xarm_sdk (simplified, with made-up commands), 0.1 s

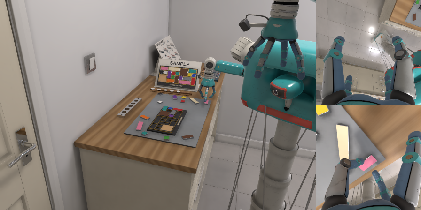R -124 -549 50, 0 0 -100, -53 85 0, 31, tips 0 -22 123, 96 0 109, 0 22 123, -96 0 109. L 480 58 502, 0 0 -100, 0 -100 0, 126, tips 0 73 123, 73 0 123, 0 -73 123, -73 0 123. Base. Camera 1136 318 695, -62 -65 -43, -73 69 2
right.set_servo_cartesian([-123.9, -549.3, 49.5, -179.8, -0.1, -147.9])
right.set_gripper_position(208)
right.move_thumb(0.0, -22.1, 123.4)
right.move_index(95.9, 0.0, 108.7)
right.move_middle(0.0, 22.2, 123.0)
right.move_ring(-95.9, 0.0, 108.6)
left.set_servo_cartesian([479.9, 57.9, 501.5, -180.0, 0.0, 0.0])
left.set_gripper_position(850)
left.move_thumb(0.0, 72.7, 123.1)
left.move_index(72.8, 0.0, 123.1)
left.move_middle(0.0, -72.8, 123.1)
left.move_ring(-72.8, 0.0, 123.1)
base.move(0.0, 0.0, 0.0)

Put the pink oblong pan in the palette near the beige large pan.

right.set_servo_cartesian([-125.3, -549.2, 47.5, -179.9, -0.2, -147.9])
right.set_gripper_position(206)
right.move_thumb(0.0, -22.2, 123.4)
right.move_index(96.1, 0.0, 108.4)
right.move_middle(0.0, 22.3, 123.0)
right.move_ring(-95.4, 0.0, 109.0)
left.set_servo_cartesian([480.2, 58.1, 501.1, -180.0, 0.0, 0.0])
